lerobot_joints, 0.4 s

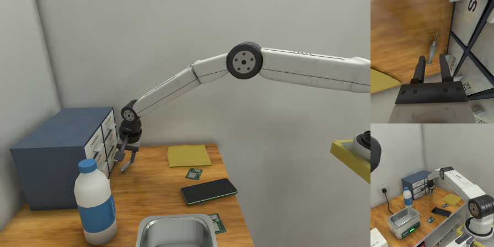R joints 22 76 45 -8 41 72, 735 -273 878, 26 -20 -95, 97 3 25, 29. Camera 562 415 1280, -4 -92 -38, -100 5 -2
{"j1.pos": 22.2, "j2.pos": 75.9, "j3.pos": 45.3, "j4.pos": -7.5, "j5.pos": 40.9, "j6.pos": 72.2, "grip.pos": 43}

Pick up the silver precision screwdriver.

{"j1.pos": 22.2, "j2.pos": 76.4, "j3.pos": 44.5, "j4.pos": -7.6, "j5.pos": 41.0, "j6.pos": 72.0, "grip.pos": 43}
